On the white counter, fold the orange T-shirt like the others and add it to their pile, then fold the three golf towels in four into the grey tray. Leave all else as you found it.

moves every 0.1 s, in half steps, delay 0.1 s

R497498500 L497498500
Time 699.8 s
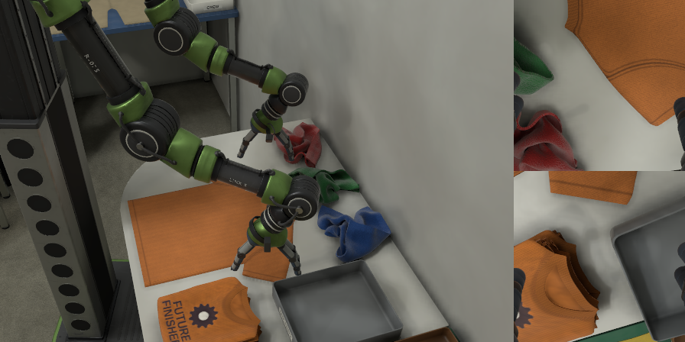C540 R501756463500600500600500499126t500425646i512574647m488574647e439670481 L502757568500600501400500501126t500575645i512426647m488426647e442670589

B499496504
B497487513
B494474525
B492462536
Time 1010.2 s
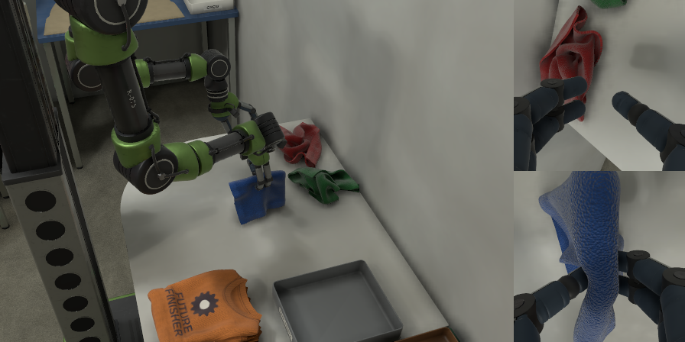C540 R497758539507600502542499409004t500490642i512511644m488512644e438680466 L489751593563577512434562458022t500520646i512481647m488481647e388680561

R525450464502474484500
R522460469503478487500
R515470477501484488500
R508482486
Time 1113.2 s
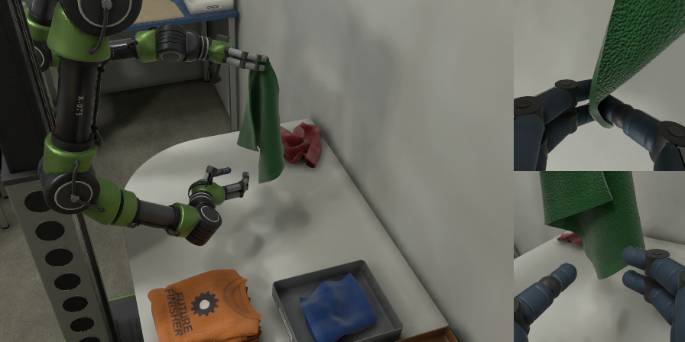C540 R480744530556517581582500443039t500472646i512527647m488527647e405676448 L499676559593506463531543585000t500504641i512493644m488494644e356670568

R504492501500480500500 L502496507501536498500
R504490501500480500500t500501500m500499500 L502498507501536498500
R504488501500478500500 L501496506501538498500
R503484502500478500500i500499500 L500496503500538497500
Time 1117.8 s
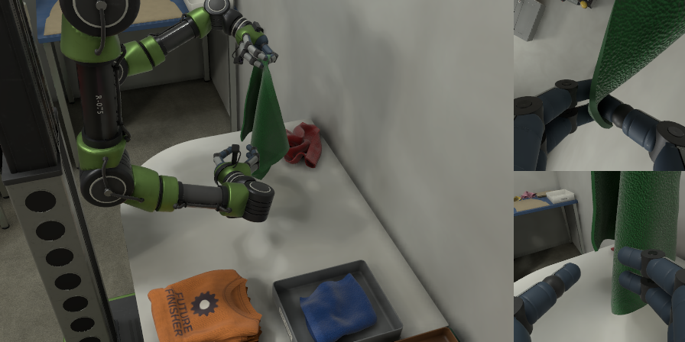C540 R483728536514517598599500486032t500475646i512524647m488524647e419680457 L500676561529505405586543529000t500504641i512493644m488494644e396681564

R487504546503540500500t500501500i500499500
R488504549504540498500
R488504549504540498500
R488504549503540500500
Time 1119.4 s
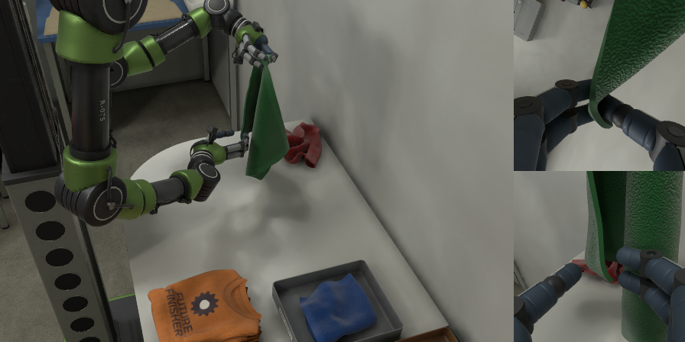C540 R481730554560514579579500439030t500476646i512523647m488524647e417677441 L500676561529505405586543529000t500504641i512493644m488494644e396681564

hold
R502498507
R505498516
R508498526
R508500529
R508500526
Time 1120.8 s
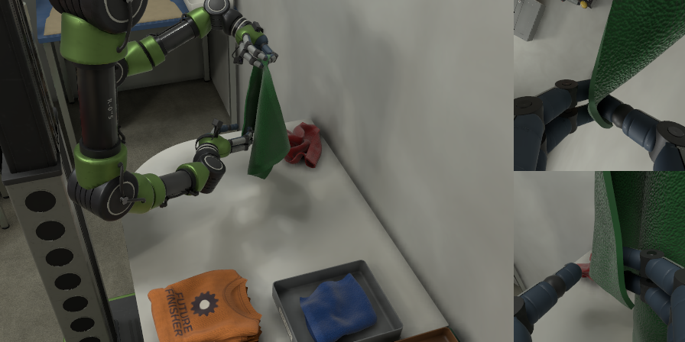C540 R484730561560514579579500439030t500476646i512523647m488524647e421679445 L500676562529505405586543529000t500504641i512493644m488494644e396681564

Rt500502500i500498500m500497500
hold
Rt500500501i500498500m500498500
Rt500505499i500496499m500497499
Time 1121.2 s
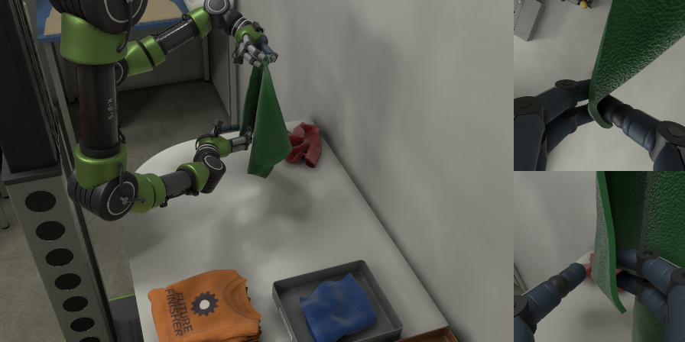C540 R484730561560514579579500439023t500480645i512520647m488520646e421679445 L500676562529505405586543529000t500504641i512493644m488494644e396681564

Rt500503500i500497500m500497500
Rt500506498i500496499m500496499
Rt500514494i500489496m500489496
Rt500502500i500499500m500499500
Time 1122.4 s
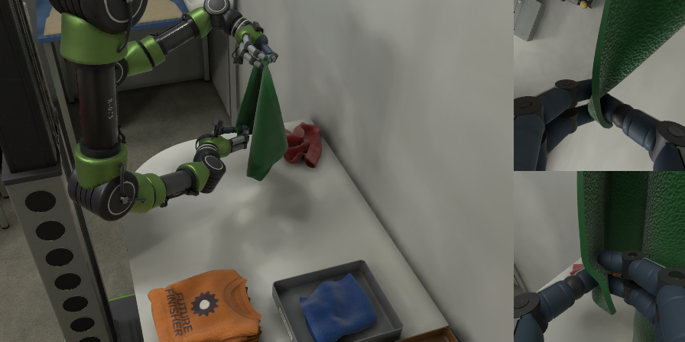C540 R484730561560514579579500439000t500495640i512507643m488507643e421679446 L500676562529505405586543529000t500504641i512493644m488494644e396681564

R498498499t500520488m500484492
hold
hold
hold
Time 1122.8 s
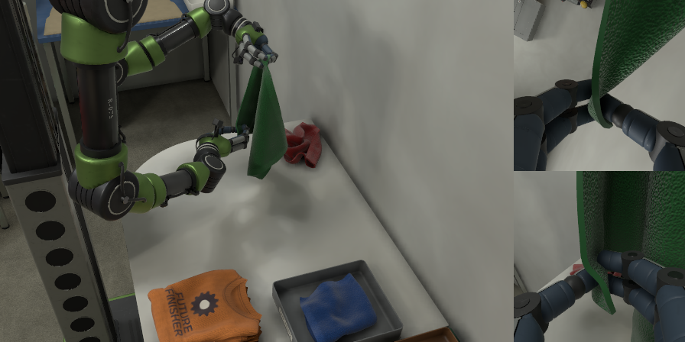C540 R484730561560514579579500439000t500495641i512507644m488507643e421679446 L500676562529505405586543529000t500504641i512493644m488494644e396681564

hold
hold
hold
hold
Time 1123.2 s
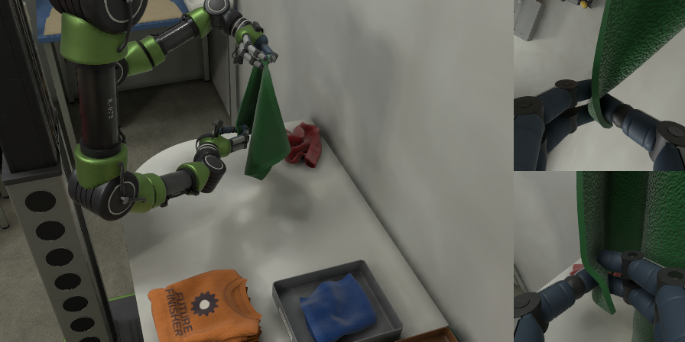C540 R484730561560514579579500439000t500495641i512507644m488507643e421679446 L500676562529505405586543529000t500504641i512493644m488494644e396681564

hold
hold
hold
hold
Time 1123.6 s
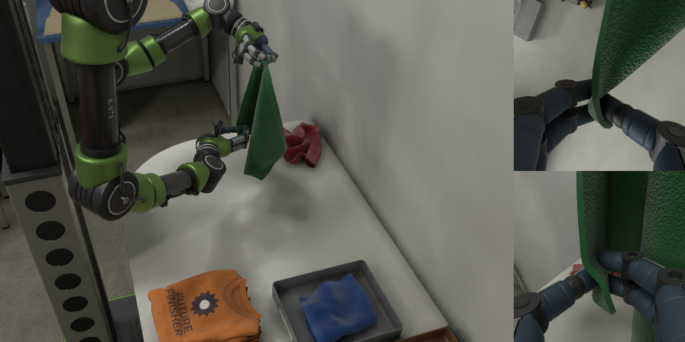C540 R484730561560514579579500439000t500495641i512507644m488507643e421679446 L500676562529505405586543529000t500504641i512493644m488494644e396681564

hold
hold
hold
hold
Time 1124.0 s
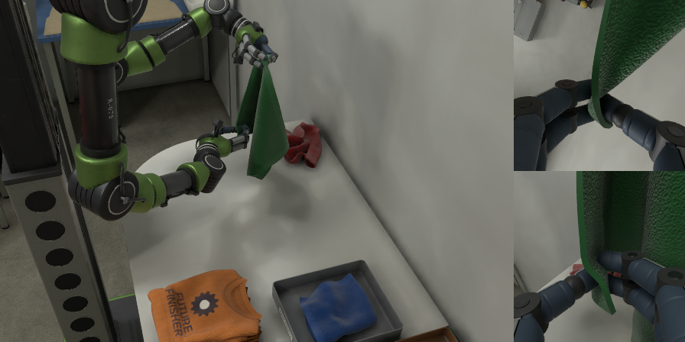C540 R484730561560514579579500439000t500495641i512507644m488507643e421679446 L500676562529505405586543529000t500504641i512493644m488494644e396681564

hold
hold
R500498497498500499500 L498498499500498500500
R502498494 L498498499499496502500
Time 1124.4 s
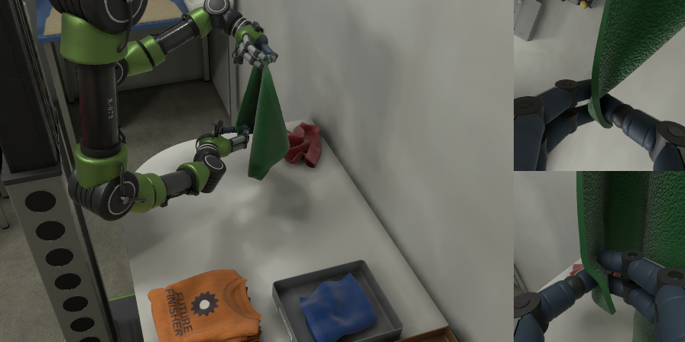C540 R484730561560514579579500439000t500495641i512507644m488507643e421679446 L500676562529505405586543529000t500504641i512493644m488494644e396681564

R506496489496500499500 L500496500496492505500
R511496483492500497500 L500496503494490508500
R514494475488500496500 L502494504490486510500
R518492471486500495500 L504494505487482513500
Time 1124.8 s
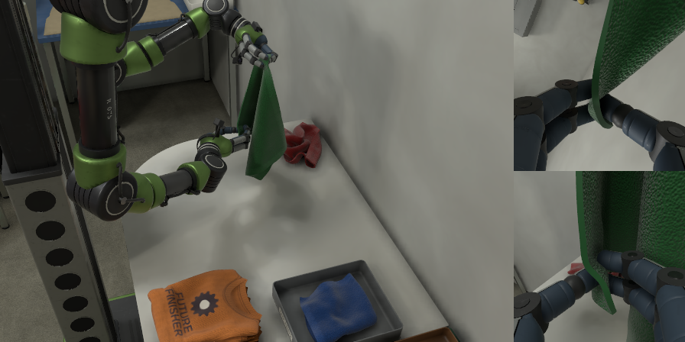C540 R485730560560515578579499439000t500495641i512507644m488507643e420679445 L500676562532505405584544531000t500504641i512493644m488494644e395681564

R521488466484500495500 L505494504486478515500
R524486463482498494500 L505494504485476519500
R525484458480498493500 L505494504484472521500
R527486455478498493500 L504496505483470522500
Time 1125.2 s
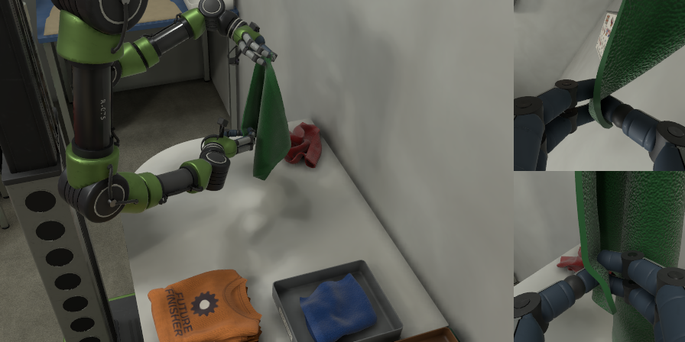C540 R488728556560519577580492440000t500495641i512507644m488507643e417678444 L501675563541501409577553536000t500504641i512493644m488494644e392680562

R527484455478500493500m500483492 L504498505480468523500
R528484454476500492500 L501498506480468523500
R528482454476500492500i500483492 L501498506480468523500
R527482455476498492500 L501500506482468524500
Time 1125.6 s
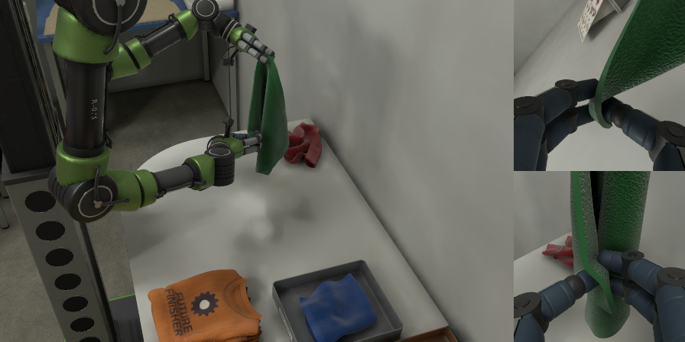C540 R493726549560526575580482443000t500496641i512507644m488507643e412677443 L503675564556499417562566542000t500504641i512493644m488494644e387680559

R526480457476498492500 L501500506482468524500
R524480455476500492500i500482491 L499502504480468525500
R523480457476500492500 L496502505479468524500
R521480456476500492500 L493504502479468524500
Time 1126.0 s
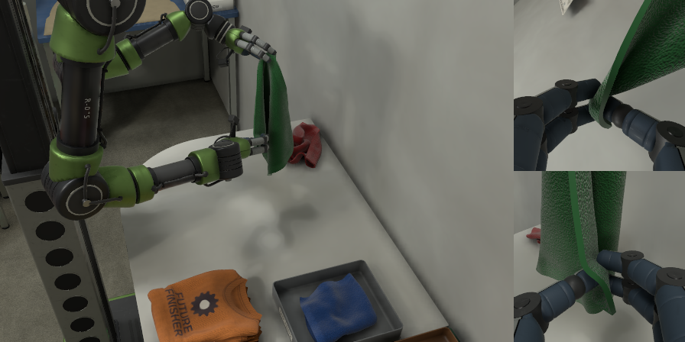C540 R498723540561535571579469447000t500495641i512507644m488507644e408676445 L504675565572500431542579544000t500503641i512493644m488494644e381679556

R520478457476500492500 L492506504480468523500
R518478461476500492500 L492508501480468523500
R516478462476498492500 L490512503482468524500
R515478464476498492500 L489512501480468525500
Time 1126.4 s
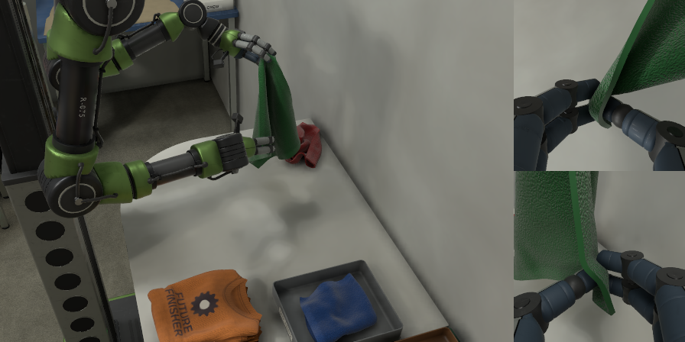C540 R501720533562541566578459453000t500495641i512507644m488507644e406676446 L503676566583503445523589540000t500503641i512493644m488494644e376677555

R512476464476498492500 L487514500480468525500
R510476465476500492500 L484516501479468524500
R508476466476500492500 L483518499479468524500
R506476466476500492500 L480518500480468523500
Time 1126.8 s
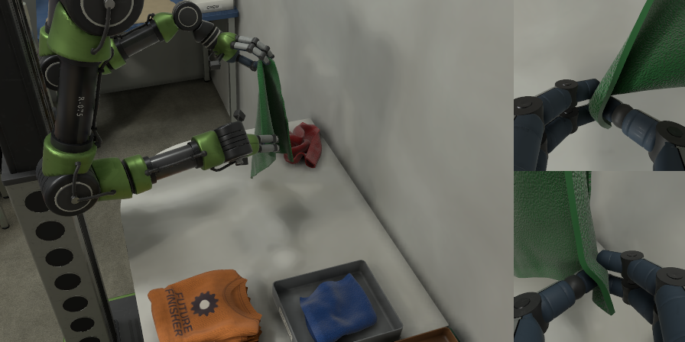C540 R503716527563547561576449460000t500495641i512507644m488507644e405676447 L501679567591511460503595532000t500503640i512493644m488494644e371676556

R503476470475498490500 L478520499482468524500
R502476471476498492500t500520488 L477522497480468525500
R500474474476498492500 L478524496480466525500
R498474476476500492500 L476524495479466524500
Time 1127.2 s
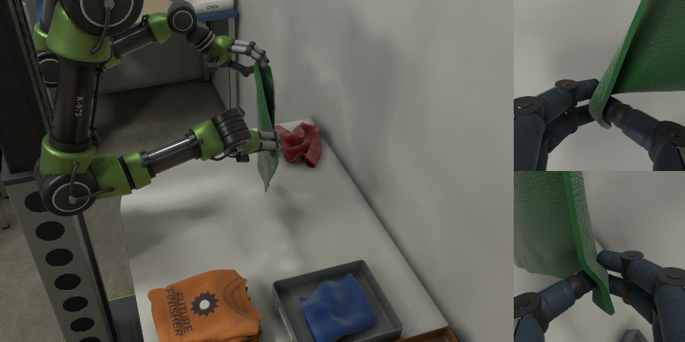C540 R504713522565552556574442467000t500496641i512506644m488507644e404675446 L499682567595519474487597522000t500503640i512493644m488494644e366675558

R495476476476500492500 L474526495479468524500
R494476478476498492500t500520488 L472526494479468524500
R491476478476498492500 L472528494480468525500
R492474481476498492500 L472528491482468524500
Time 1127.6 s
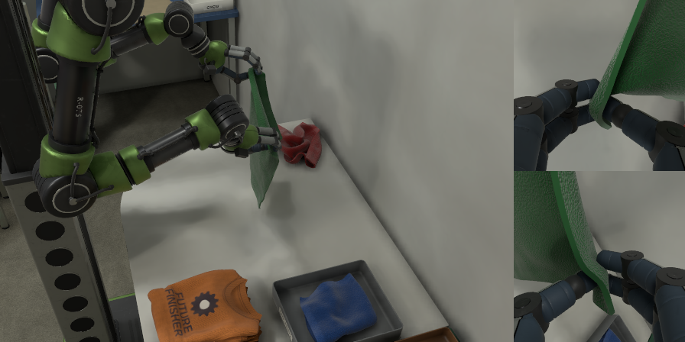C540 R504709518567556549572434476000t500496641i512507644m488507644e404675445 L495687567595530489470595507000t500503640i512493644m488494644e364674562

R491476483476498492500 L473528489482468524500
R489476484476498492500 L473528489482470524500
R488478486479500491500 L474528488480470523500
R487478487480500493500 L474528488481472521500
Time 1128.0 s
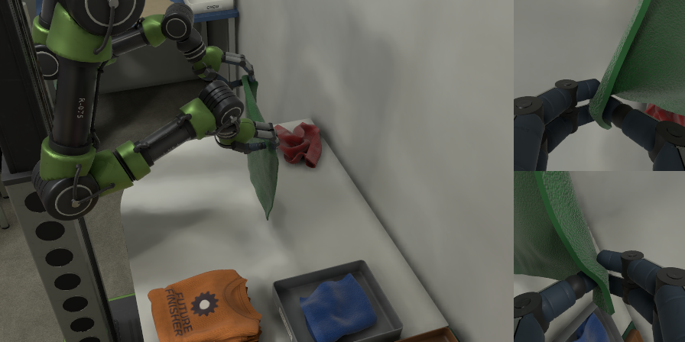C540 R502705514569559541568428488000t500496641i512507644m488507644e405675443 L490692566590544504456589488000t500503640i512493644m488494644e364674566

R489480489480500493500 L476526489484474521500
R489482491482498494500 L477522490487478517500
R490484493486498495500 L482518491488482516500
R491488495488500496500 L483516492490484513500
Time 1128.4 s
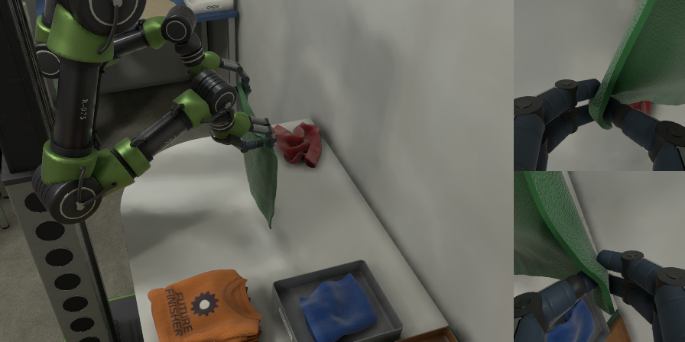C540 R500702512572561534565424497000t500496641i512507644m488507644e407675440 L485697564583555512449582473000t500503640i512493644m488494644e365675568

R492490497 L488512493493488510500
R496494499494500498500 L491508495495492506500
R498496499
R498498499
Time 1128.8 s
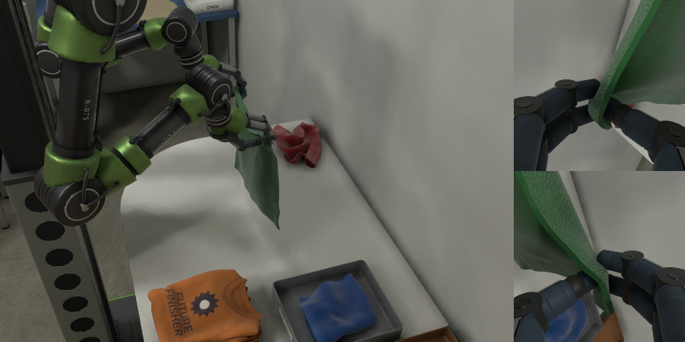C540 R499700512573561531564423501000t500496641i512507644m488507644e408675439 L483699563578561516447577466000t500503640i512493644m488494644e366675569

hold
hold
hold
hold
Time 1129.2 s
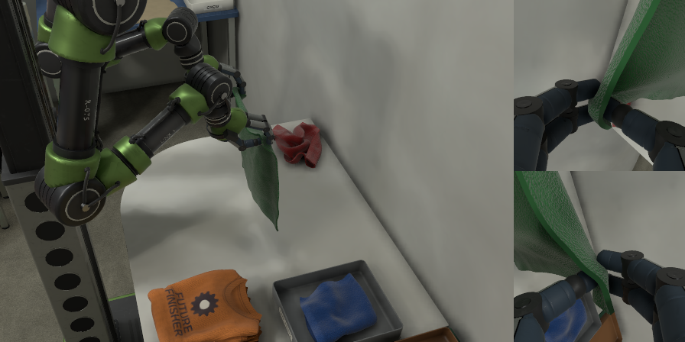C540 R499700512573561531564423502000t500496641i512507644m488507644e408675439 L483700563577561516447577465000t500503640i512493644m488494644e367675569

hold
L500500500
hold
hold
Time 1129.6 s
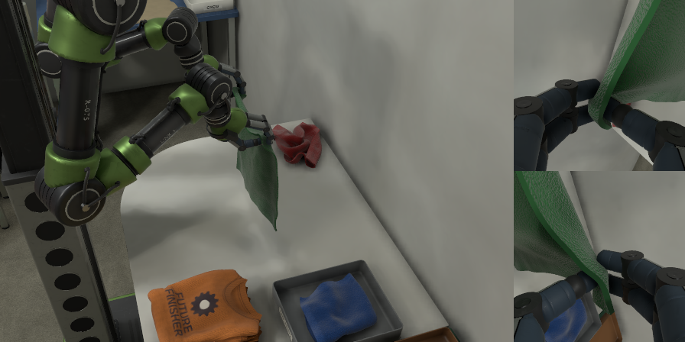C540 R499700512573561531564423502000t500496641i512507644m488507644e408675439 L483700563577561516447577465000t500503640i512493644m488494644e367675569

hold
hold
hold
hold
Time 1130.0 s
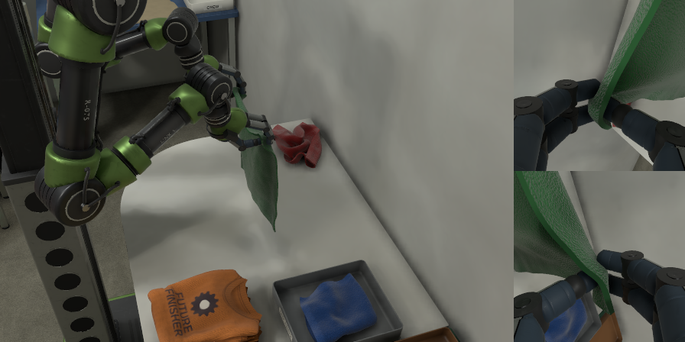C540 R499700512573561531564423502000t500496641i512507644m488507644e408675439 L483700563577561516447577465000t500503640i512493644m488494644e367675569

hold
hold
hold
hold
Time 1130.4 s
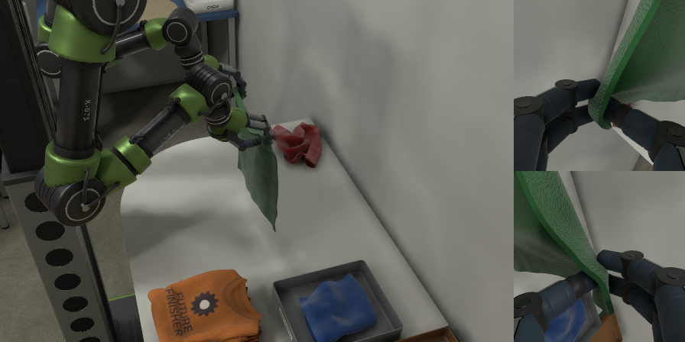C540 R499700512573561531564423502000t500496641i512507644m488507644e408675439 L483700563577561516447577465000t500503640i512493644m488494644e367675569

hold
hold
hold
hold
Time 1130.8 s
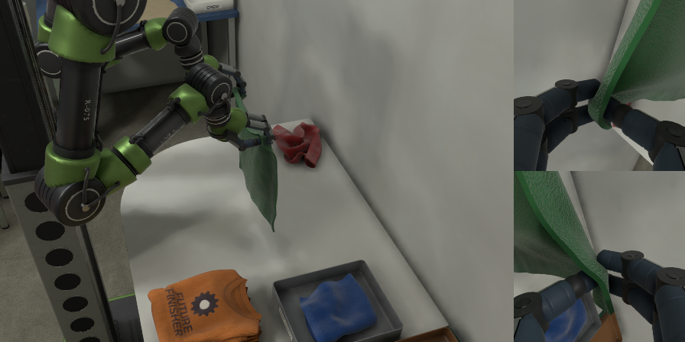C540 R499700512573561531564423502000t500496641i512507644m488507644e408675439 L483700563577561516447577465000t500503640i512493644m488494644e367675569

hold
R494502498 L494502498
R486504495499500502500 L488504496
R476506492 L478506493499500502500
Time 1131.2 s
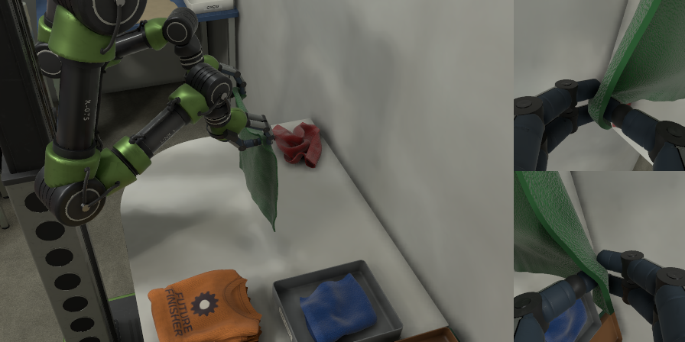C540 R499700512573561531564423502000t500496641i512507644m488507644e408675439 L483700563577561516447577465000t500503640i512493644m488494644e366675569

R467508490498500503500 L467508490498500503500
R463512489499500504500 L461512488498500506500
R460512487498500506500 L460512487498500506500
R460512487 L460512487
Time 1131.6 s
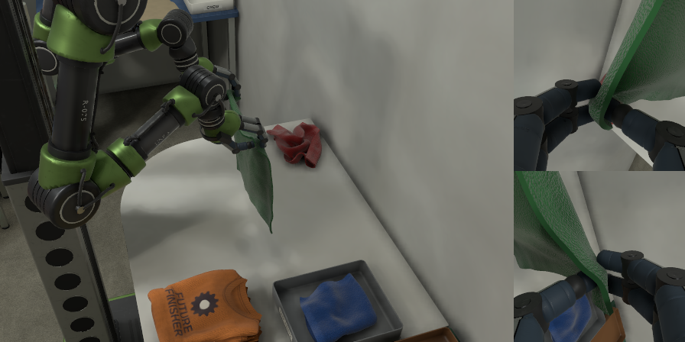C540 R496701510572562531565424502000t500496641i512507644m488507644e406674436 L479701562577562516446576464000t500503640i512493644m488494644e363673571

R460512487499500504500 L461512488499500504500
R461512488499500504500 L460514487498500506500
R461514488498500506500 L461514488
R463514486498498506500 L460514487498500506500
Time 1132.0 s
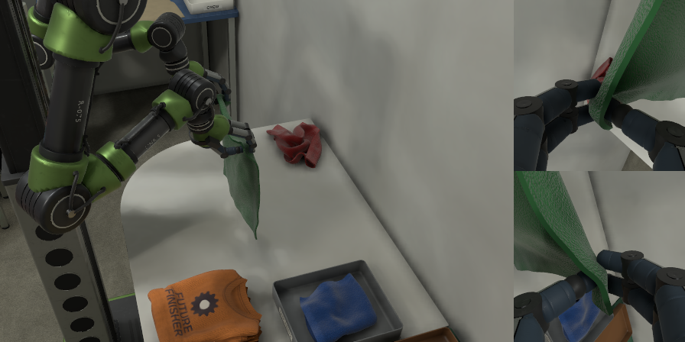C540 R488704508570565530567426503000t500496641i512507644m488507644e403671430 L472703560575565515443574464000t500503640i512493644m488494644e357671574

R463514486 L463512486
R469510488499500504500 L469510488498500503500
R476508492 L476508492498500503500
R485504496499500502500
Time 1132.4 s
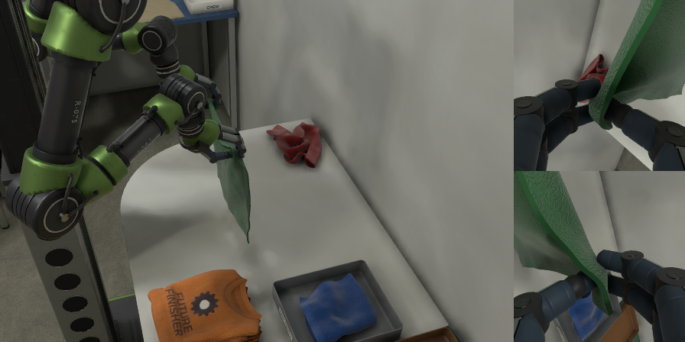C540 R482706506568567530569428504000t500496641i512507644m488507644e402668424 L466706558573567515442572463000t500503640i512493644m488495644e353668578

hold
hold
hold
hold
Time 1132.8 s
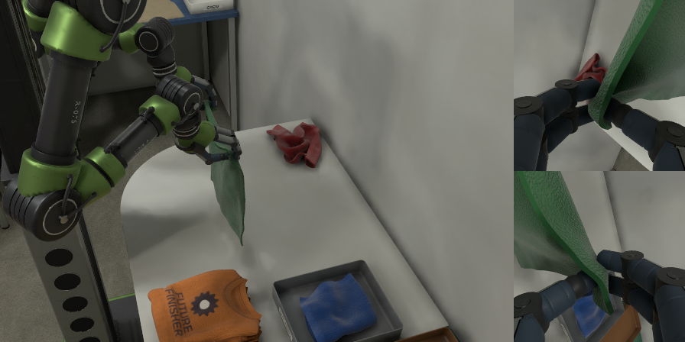C540 R480706506568568530570429504000t500496641i512507644m488507644e402668423 L464706557572568514441571463000t500503640i512493644m488495644e352667579

hold
hold
R502500501
hold
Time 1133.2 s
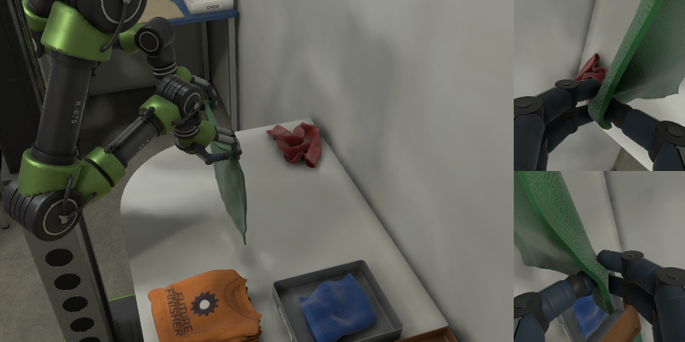C540 R480706506567568530570429504000t500496641i512507644m488507644e402668423 L464706557572568514441571463000t500503640i512493644m488495644e352667579

hold
hold
hold
hold
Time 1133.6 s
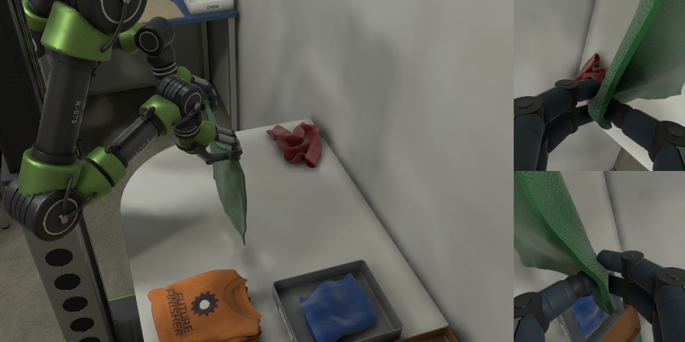C540 R480707506567568530570429504000t500496641i512507644m488507644e402668423 L464706557572568514441571463000t500503640i512493644m488495644e352667579

hold
R500502500
R502504501 L500504500
R504508501 L503508502
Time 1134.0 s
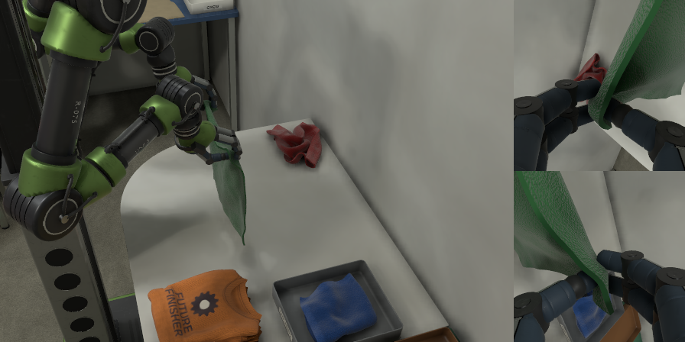C540 R480707506567568530570429504000t500496641i512507644m488507644e402668423 L464706557572568514441571463000t500503640i512493644m488495644e352667579

R506510502499500502500 L506512502499500502500
R509514502 L510514503
R512518504500500503500 L512518504500500503500
R516522505500500503500 L516524505500500503500
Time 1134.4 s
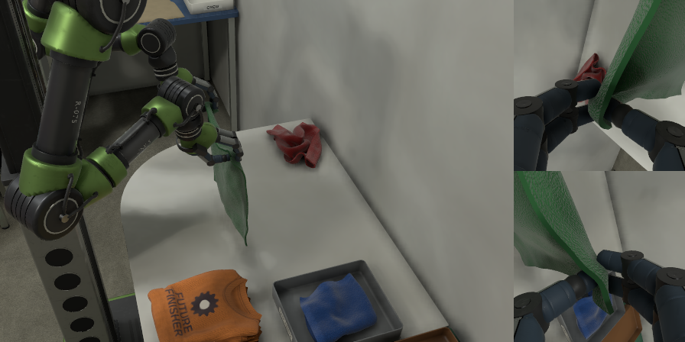C540 R481708506567568529570429504000t500496641i512507644m488507644e402668424 L465708557572568514440571463000t500503640i512493644m488495644e352668578

R520526507499500504500 L518526506499500504500
R522528507 L522528507
R524530508498500503500 L524528508498500503500
R528530509499500504500 L528530509499500504500
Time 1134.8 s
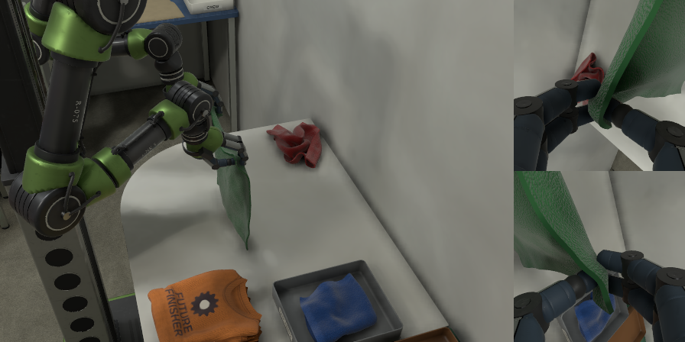C540 R484712507566569529572430504000t500496641i512507644m488507644e402670428 L468712558571569514439570462000t500503640i512493644m488495644e355670575

R533530510499500504500 L531530512498500506500
R537530511498500506500 L536532512498500506500
R540530513498500506500 L540530513498500506500
R540530513498500506500 L540530513498500506500
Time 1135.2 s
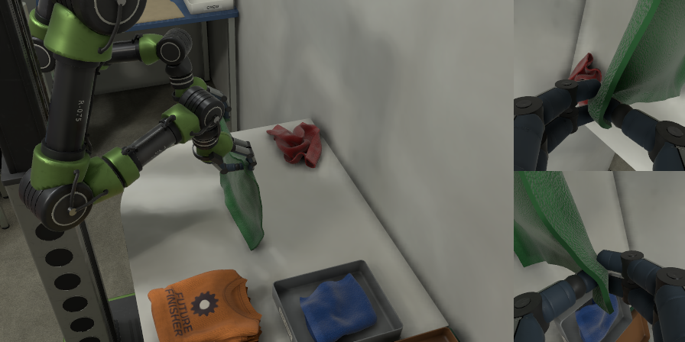C540 R489717508564571529573432505000t500496641i512507644m488507644e404673434 L473717560569571513437568462000t500503640i512493644m488495644e360672571

R537530514498500506500 L539530512498500506500
R536530512498500506500 L536530512498500506500
R534530511498500506500 L531530512498500506500
R531532509498500506500 L531530512498500506500
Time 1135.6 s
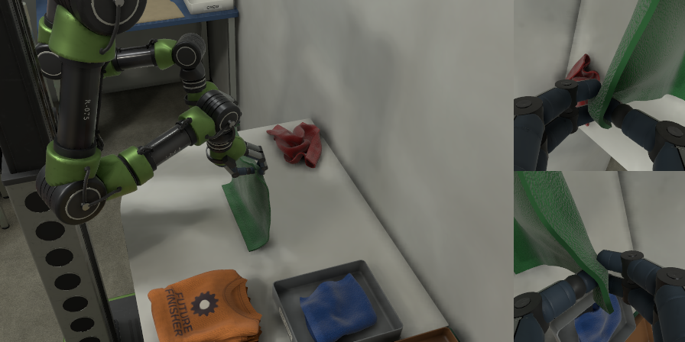C540 R496723511561574528576435506000t500496641i512507644m488507644e409676441 L479723562566574512435565461000t500503640i512493644m488495644e368676568

R528532509497498508500 L530532510498500506500
R528532509 L530532510497500508500
R528532509498500506500 L528532509497500508500
R528532509498500506500 L528532509498500506500
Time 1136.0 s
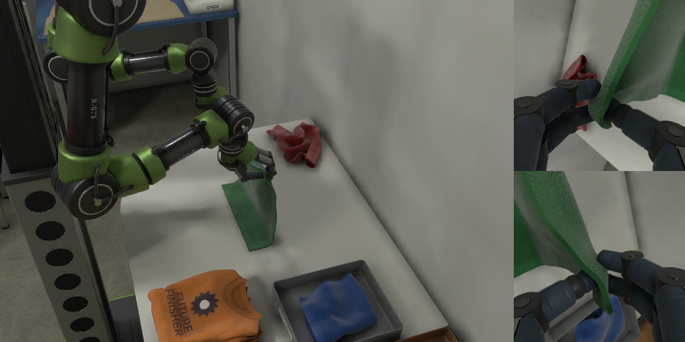C540 R501728512558577527578438507000t500496641i512507644m488507644e413678447 L485728564564576511432562460000t500503640i512493644m488495644e375678566

R528532509497500508500 L527532508500500507500
R527530508497500508500 L527530508500500507500
R525530510498500506500 L525530510498500506500
R524530508498500506500 L525530510498500506500
